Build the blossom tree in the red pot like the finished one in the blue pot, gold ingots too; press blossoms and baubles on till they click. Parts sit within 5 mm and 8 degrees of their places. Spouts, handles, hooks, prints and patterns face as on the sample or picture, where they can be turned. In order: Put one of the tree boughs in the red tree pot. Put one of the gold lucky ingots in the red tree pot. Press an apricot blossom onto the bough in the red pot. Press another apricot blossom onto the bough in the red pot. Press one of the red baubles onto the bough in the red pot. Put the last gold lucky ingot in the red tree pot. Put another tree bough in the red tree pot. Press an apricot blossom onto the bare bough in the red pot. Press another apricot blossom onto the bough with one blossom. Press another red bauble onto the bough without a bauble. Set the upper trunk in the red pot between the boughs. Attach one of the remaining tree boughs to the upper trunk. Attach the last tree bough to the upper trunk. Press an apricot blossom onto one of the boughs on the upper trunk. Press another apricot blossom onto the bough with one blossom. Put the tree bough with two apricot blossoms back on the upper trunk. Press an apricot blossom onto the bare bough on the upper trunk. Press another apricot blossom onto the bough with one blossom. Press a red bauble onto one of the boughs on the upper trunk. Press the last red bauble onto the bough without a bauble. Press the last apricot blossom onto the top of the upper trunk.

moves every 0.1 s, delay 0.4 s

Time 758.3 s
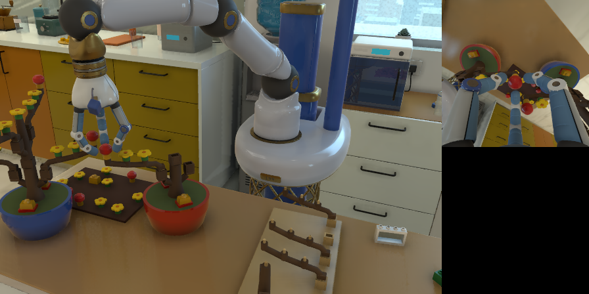C525 R441587440505600504403504526034t500475647i521512646m479513647e499529492

R483486541500489500500
R481496543500487499500
R481509544500486499500
R483522541499485500500
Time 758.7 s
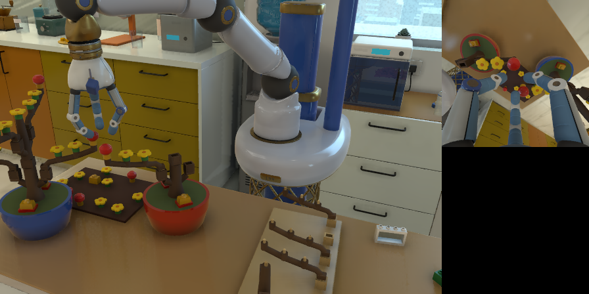C525 R437579447505600503402504518034t500475647i522512646m478513647e498527495

R484531537499484501500e496491522
R484535534499483501500
R483537531499483500500
R484538529499483501500
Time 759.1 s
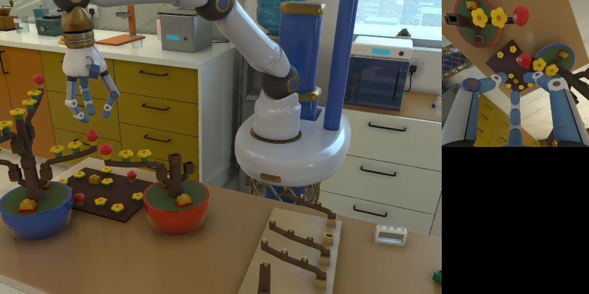C525 R429580466505600504400505499034t500475647i522512646m478513647e496521504

R486540527499482501500
R487541525499482501500
R488542525499483502500
R490542523499483502500
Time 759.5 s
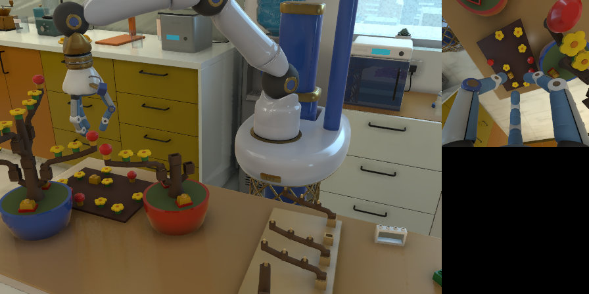C525 R422596480504600503404505473034t500475647i522512646m478513647e493520512

R491539521499485502500
R492535519499487502500
R494528515500490501500
R497520510500494501500
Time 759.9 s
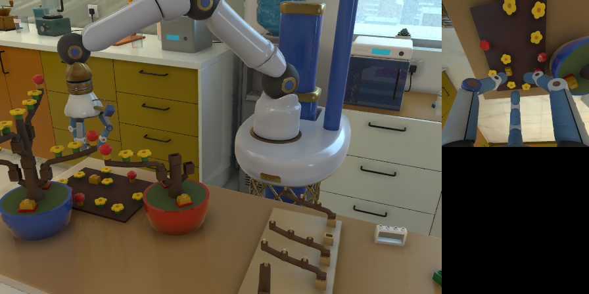C525 R416614491502600502414503449034t500475647i522512646m478513647e487523517

R499513504500497501500
R500507502
R500503500
hold
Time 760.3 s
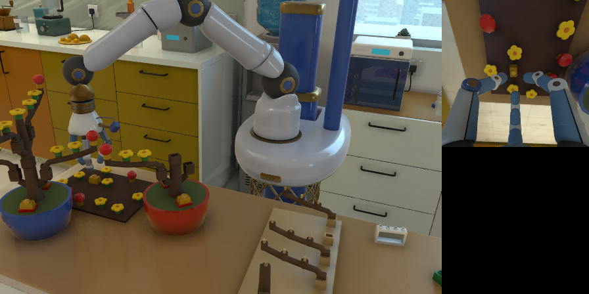C525 R413628498501600501425501434034t500475647i522512646m478513647e482527521

hold
hold
hold
R500505501
